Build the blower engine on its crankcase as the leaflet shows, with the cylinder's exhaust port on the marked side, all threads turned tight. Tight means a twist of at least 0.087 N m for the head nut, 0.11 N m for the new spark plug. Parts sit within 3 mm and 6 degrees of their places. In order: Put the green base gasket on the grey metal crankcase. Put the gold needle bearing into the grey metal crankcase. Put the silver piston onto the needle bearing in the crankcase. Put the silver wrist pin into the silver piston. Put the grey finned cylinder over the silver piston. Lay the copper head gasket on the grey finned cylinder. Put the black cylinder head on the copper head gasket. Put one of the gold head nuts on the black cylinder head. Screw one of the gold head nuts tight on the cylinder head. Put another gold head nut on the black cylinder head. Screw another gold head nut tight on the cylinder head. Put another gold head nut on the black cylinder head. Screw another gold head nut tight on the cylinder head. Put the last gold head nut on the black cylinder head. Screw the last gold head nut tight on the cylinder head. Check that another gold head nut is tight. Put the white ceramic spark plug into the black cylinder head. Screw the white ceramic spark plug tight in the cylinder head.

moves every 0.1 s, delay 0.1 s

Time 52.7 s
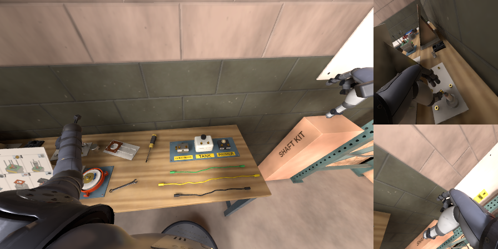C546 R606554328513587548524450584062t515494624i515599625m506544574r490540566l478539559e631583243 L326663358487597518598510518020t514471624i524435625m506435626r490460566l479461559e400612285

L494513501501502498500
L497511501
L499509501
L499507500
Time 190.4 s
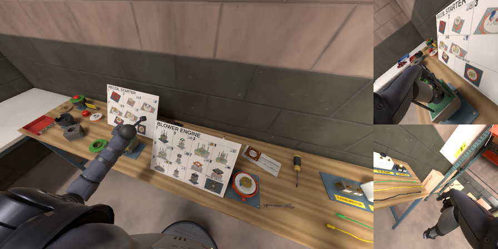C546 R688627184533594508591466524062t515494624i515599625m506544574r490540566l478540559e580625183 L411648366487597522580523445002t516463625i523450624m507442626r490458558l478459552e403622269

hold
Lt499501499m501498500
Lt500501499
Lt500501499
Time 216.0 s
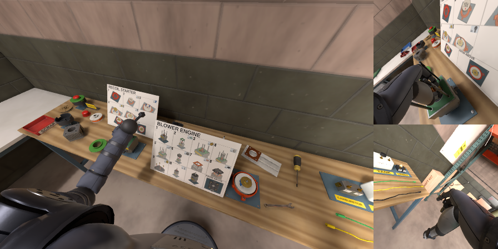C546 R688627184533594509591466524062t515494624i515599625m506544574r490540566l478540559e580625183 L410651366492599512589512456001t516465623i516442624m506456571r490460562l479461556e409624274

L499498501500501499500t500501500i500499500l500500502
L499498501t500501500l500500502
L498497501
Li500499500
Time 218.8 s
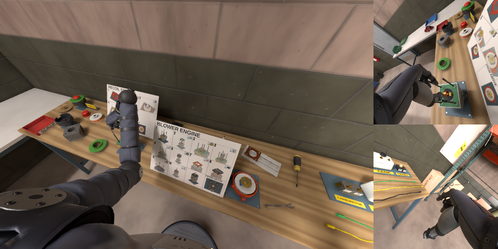C546 R687627184533594508591466524062t515495624i515599625m506544574r490540566l478540559e580625183 L409629366500600500599500513010t515471624i515435625m507457574r490460566l478461559e447621300

L499520501498492499500
L499524501
L500523501
L500515500
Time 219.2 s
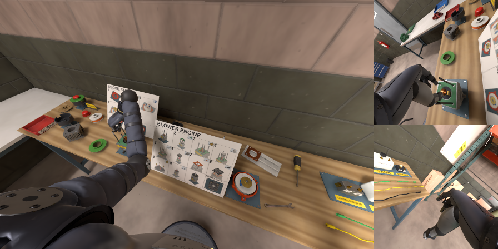C546 R688627184533594508591466524062t515494624i515599625m506544574r490540566l478540559e580625183 L409635366503600497596498528010t516471624i515435625m507456574r490460566l478461559e454618303

L501506499t499502500
hold
Lt498502500
hold
hold
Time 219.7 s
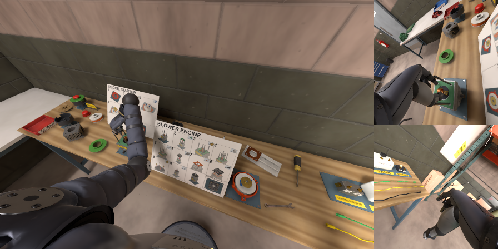C546 R688627184533594508591466524062t515494624i515599625m506544574r490540566l478540559e581625182 L409639366503600497596498528010t516471624i515435625m507456574r490460566l478461559e454619302

hold
L501506500t497507500i500496500
L500511501t497508500
L500514500t497508500
L500514499t498506500
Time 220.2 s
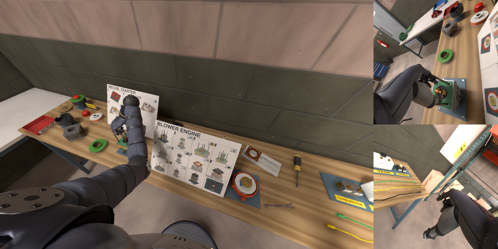C546 R688627184533594508591466524062t515494624i515599625m506544574r490540566l478540559e580625182 L409642367503600497596498528017t515476624i515431625m507456574r490460566l478461559e454619302

L501514499i500499500
L501513499
L501508499t498501500
hold
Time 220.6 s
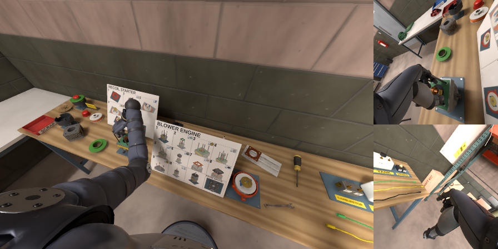C546 R688627184533594508591466524062t515494624i515599625m506544574r490540566l478540559e580625182 L409648367503600497596498528021t515480624i515430625m507456574r490460566l478461559e454621300

Lt498499500
Lt498498500
hold
Lt498498500
Lt497498500
Lt497498500
Lt499495500i500504500
L500501498501500501500t500494500i500505500
L499501499501500502500t500494500i500505500
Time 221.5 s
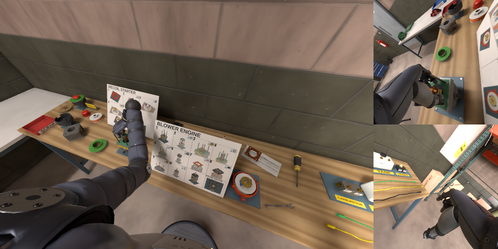C546 R688627184533594508591466524062t515494624i515599625m506544574r490540566l478540559e580625182 L409648367503600497596498528017t515476625i515431625m507456574r490460566l478461559e454621300

L499500500501500502500t500495500i500505500
L499500500502499502500t500496499i501504499
L499500499t500492498i501509498m500500497r500499498l501500498
Lt501488497i502511497r500500497
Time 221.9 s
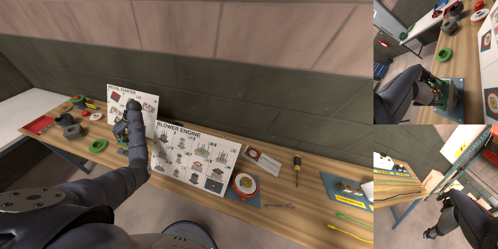C546 R688627184533594508591466524062t515494624i515599625m506544574r490540566l478540559e580625183 L409648367500600499596500529007t516469625i515437625m507456574r490460566l478461559e454621299

Lt500490497m500500497l501499497
Li501506498m500500497r500500497
Lt499508502i498492502m500500502r500500502l500500502
Lt498510503r500500502l500500502
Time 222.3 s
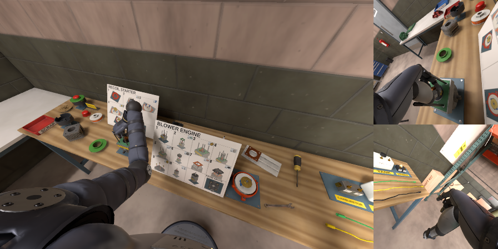C546 R688627184533594508591466524062t515494624i515599625m506544574r490540566l478540559e580625183 L408648367500600499596500529000t516459622i517447623m507456571r490460563l479460556e454622299

Lt498511503m500500502
L500501500t499508502m500500502r500500502l500500502
L500502499i500499501
L500503499500499500500
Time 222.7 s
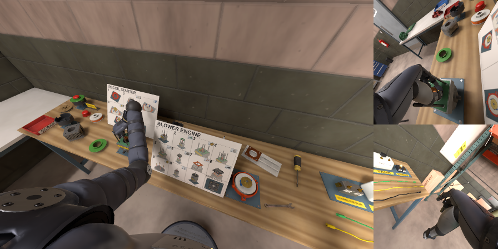C546 R688627184533594508591466524062t515494624i515599625m506544574r490540566l478540559e581625183 L408649367500600499596500529007t515470625i516439625m507456573r490460565l479460558e454622299

L500503499
L500502499t499500500
L500501500500500501500t499499500
Lt499498499
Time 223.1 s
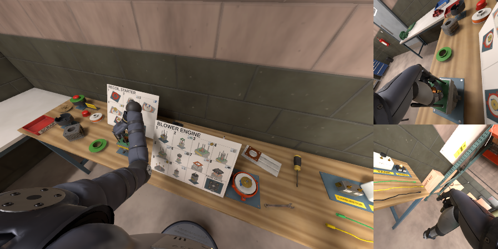C546 R688627184533594508591466524062t515494624i515599625m506544574r490540566l478540559e580625183 L408650367500600499595500530009t515472625i516438626m507457574r490460566l479460560e454622299

hold
Lt500498499
Lt500498499
hold
hold
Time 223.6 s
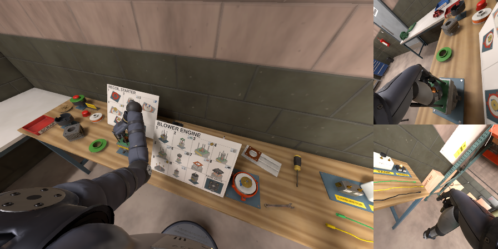C546 R688627184533594508591466524062t515494624i515599625m506544574r490540566l478540559e580625183 L408650367499600499595501530006t515468624i516438626m507457574r490460566l479460560e454622299

L500501499t499500500
L499501499500500501500
L499501500500499503500
L499500500500499504500
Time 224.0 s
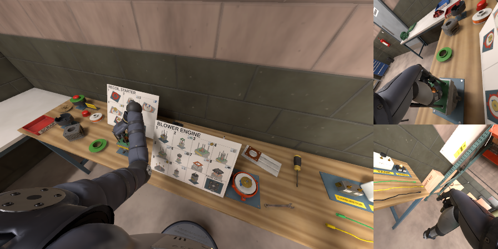C546 R688627184533594508591466524062t515494624i515599625m506544574r490540566l478540559e580625183 L408650367498600499595502530005t515468624i516438626m507457574r490460566l479460560e454622299

L498499500500500503500
L498500500500499503500t500500501
L498500500500499503500
L498500501500500502500
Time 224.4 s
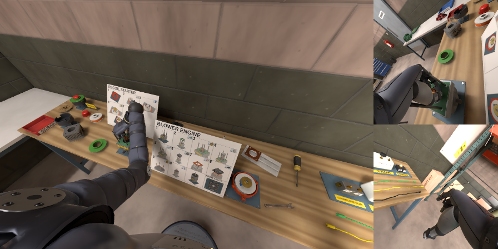C546 R688627184533594508591466524062t515494624i515599625m506544574r490540566l478540559e580625183 L407650367493600499595507532006t515469625i516438626m507457574r490460566l479460560e454622299

hold
hold
Lt500499499
hold
hold
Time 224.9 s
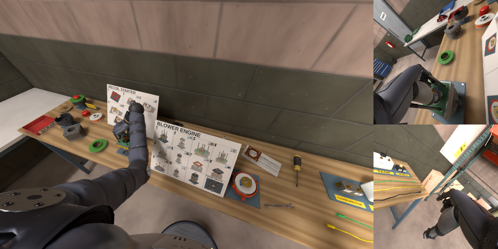C546 R688627184533594508591466524062t515494624i515599625m506544574r490540566l478540559e580625183 L406650367492600499595508532006t515468625i516438626m507457574r490460566l479460560e454622299

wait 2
L500500499500500501500
Lt501499500
L499501499500501501500
Lt500499500
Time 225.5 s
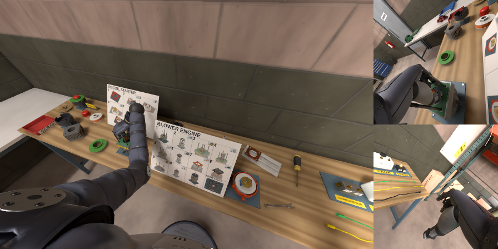C546 R688627184533594508591466524062t515494624i515599625m506544574r490540566l478540559e580625183 L406650367491600499595509531006t515468624i516438626m507457574r490460566l479460560e454622298

hold
hold
hold
L499500500499500501500t499498500
L498500500499499502500
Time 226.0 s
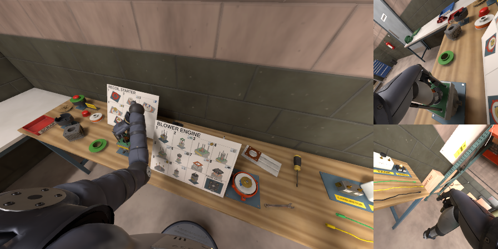C546 R688627184533594508591466524062t515494624i515599625m506544574r490540566l478540559e580625183 L406650367491600499595509531006t516469625i516438626m507457574r490460566l479460560e454622298

L498500500500499503500t498498500
L498500499500499504500t498498499
L498500499499498503500
L498500499499497503500
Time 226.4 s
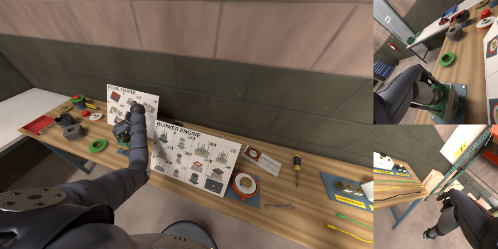C546 R688627184533594508591466524062t515494624i515599625m506544574r490540566l478540559e580625182 L405650367486599498594513532007t516469625i516438626m507457574r490460566l479460560e453622298

L498500499499498503500t498496499
L498500499499499502500t497496499
hold
hold
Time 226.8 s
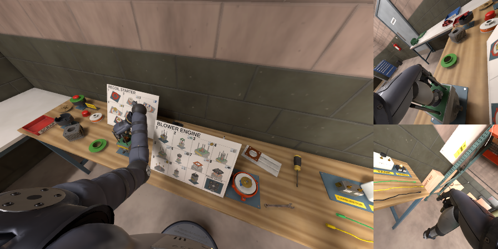C546 R688627184533594508591466524062t515494624i515599625m506544574r490540566l478540559e580625182 L405650367483598497592517535006t517469625i516438626m507457574r490460566l479460560e453622299

Lt496497499
hold
Lt495498499
L500500498
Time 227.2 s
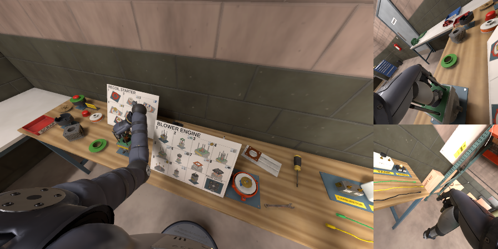C546 R688627184533594508591466524062t515494624i515599625m506544574r490540566l478540559e580625182 L405650367482598497592518535005t517468624i516438626m507457574r490460566l479460560e453621299

hold
L501498499t494498499
L501495499
L501494499t494498499
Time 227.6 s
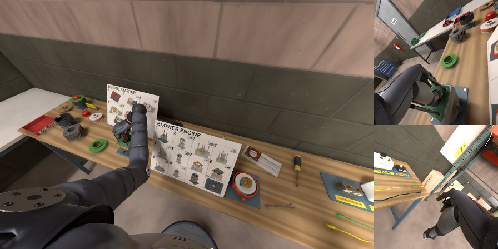C546 R688627184533594508591466524062t515494624i515599625m506544574r490540566l478540559e580625182 L405650367482598497592518535005t516468624i516438626m507457574r490460566l479460560e453621299

L501494499t494498499
L502496499500500498500t497500500
L502498500500501496500t503501501
L502499501500501495500t504502501
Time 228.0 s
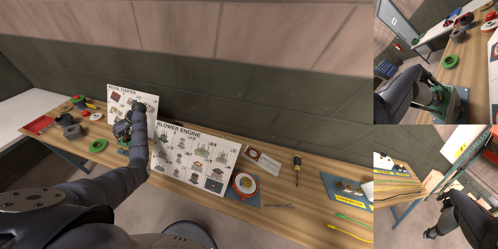C546 R688627184533594509591466524062t515494624i515599625m506544574r490540566l478540559e580625183 L405648367484599496592517535004t510466623i516438626m507457574r490460566l479460560e453621300

L503499500500502494500
L504499499501502493500t502501500
L503499499501502493500
L503500500500502493500
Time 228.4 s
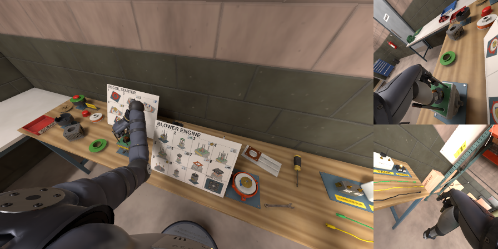C546 R688627184533594508591466524062t515494624i515599625m506544574r490540566l478540559e580625182 L407647367492600497594508533005t514468624i516438626m507457574r490460566l479460560e454621300

L503500500500502494500
L502500500500501496500
L501500499500500497500
hold
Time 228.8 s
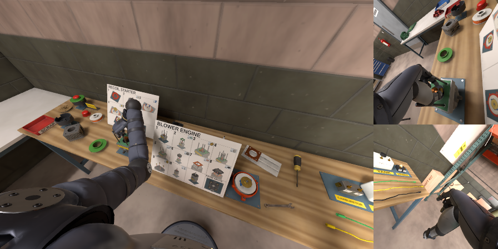C546 R688627184533594508591466524062t515494624i515599625m506544574r490540566l478540559e580625183 L409647367501600498595500530006t515468624i516438626m507457574r490460566l479460560e454620300

hold
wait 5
L500500500500502500500t500503501i500497500
L500500500500503500500t500504501
L500501499500503500500t499504500
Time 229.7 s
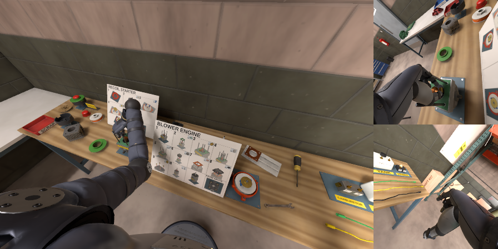C546 R688627184533594508591466524062t515494624i515599625m506544574r490540566l478540559e580625183 L409647367503600498596498529006t515469624i516438626m507457574r490460566l479460560e454620300

L500501499500504500500t499503500i499499500
L501502499
L502502499500502500500
L502503499
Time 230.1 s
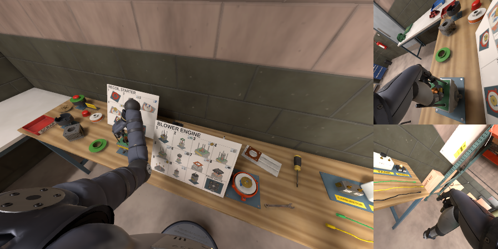C546 R688627184533594508591466524062t515494624i515599625m506544574r490540566l478540559e581625182 L409647367503600497597498525011t516472625i515436626m507456574r490460566l479460560e454621299

L502504498
L502505498t498500499
L502506498
L502506498501501501500
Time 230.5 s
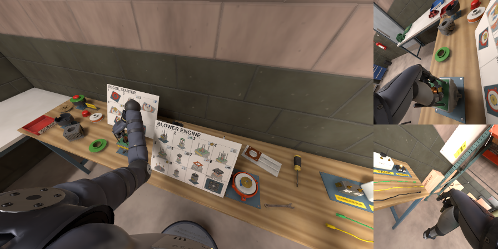C546 R688627184533594508591466524062t515494624i515599625m506544574r490540566l478540559e581625182 L409649367503600497597498525011t516472625i515436626m507456574r490460566l479460560e454621299

L502505498
L502504498t497500500
hold
hold
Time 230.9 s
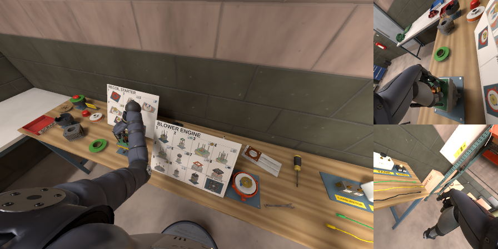C546 R688627184533594508591466524062t515494624i515599625m506544574r490540566l478540559e581625182 L409650367503600497597498525011t516472624i515436626m507456574r490460566l479460560e454622299

hold
Lt497499500
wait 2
L501502498500500500500t499498499i500504499
L501502498500498500500t500494498i501508498m500500498r500500498l500500499
L501501498500497500500t501490497i502512497m500500497r500500497l500500497
L501501498500497499500t500490498m500500497l501500497
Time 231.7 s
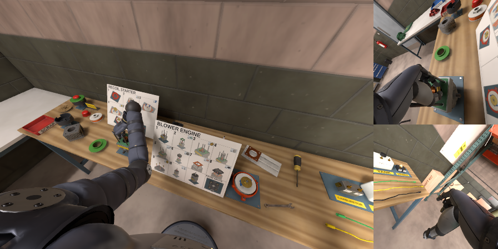C546 R688627184533594508591466524062t515494624i515599625m506544574r490540566l478540559e580625183 L409650367503600497596498527004t516468623i516441624m507456573r490460566l479460559e454621299

L500500499500497499500i501506498m500500497r500500497
Lm500500497r500500497l501500498
L500501499500499500500t499498500i500502500m500500497l500500498
L500502499t499502501i499498501m500500497r500500497l500500498
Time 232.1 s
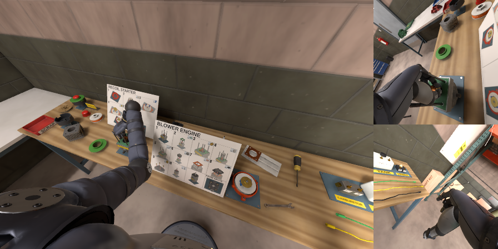C546 R688627184533594508591466524062t515494624i515599625m506544574r490540566l478540559e580625183 L409650366504600497595497530000t516463623i517446623m507456570r491460562l479460556e454621300

Lm500500497r499499498l500500498
L500503499m500500499l500499499
Li500499501m500500501r499499500
Lt499503501i499496501m499500502r500499502l500500502
Li499495501m499500503
Lt499505501i499494501r500500503l500501502
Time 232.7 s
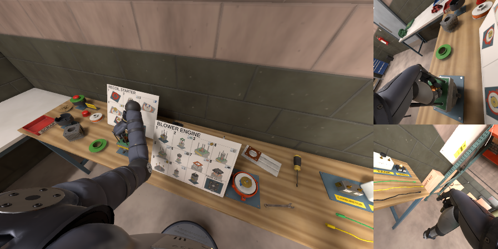C546 R688627184533594509591466524062t515494624i515599625m506544574r490540566l478540559e580625183 L409650367504600497595497531000t516464623i516443625m507456568r490459560l479459554e454621300

Lt498506501m500500502l500500502
Lt498506501m500500502r500500502l500500502
Lt498505501i500499500m500500502r500500502
Lm500500502r500500502l500500502
